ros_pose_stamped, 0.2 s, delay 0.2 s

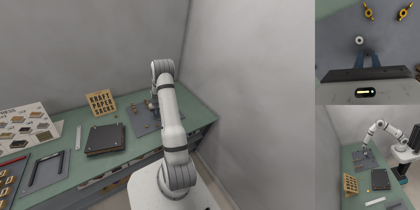R 561 -129 896, -10 3 -99, 24 97 0, 22. Base. Camera -2 116 1644, 64 -29 -71, -42 -91 0
pose: {position: {x: 0.5613, y: -0.1289, z: 0.8960}, orientation: {x: -0.119, y: -0.992, z: -0.006, w: 0.053}}
gripper: {position: 0.0224}
base: {forward: 0.0000, left: 0.0000, turn_left: 0.000}

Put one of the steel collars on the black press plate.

pose: {position: {x: 0.5666, y: -0.0695, z: 0.9409}, orientation: {x: -0.119, y: -0.992, z: -0.006, w: 0.052}}
gripper: {position: 0.0169}
base: {forward: -0.0002, left: 0.0000, turn_left: 0.000}
